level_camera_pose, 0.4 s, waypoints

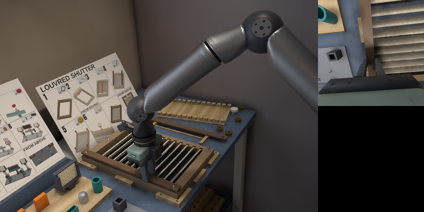R -77 603 741, 1 100 0, 56 0 83, 23. Base. Camera 1459, -3 45 89, 100 8 0
R481651435501600500556500583023 B500500500

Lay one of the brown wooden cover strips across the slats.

R481653436501600500556500583000
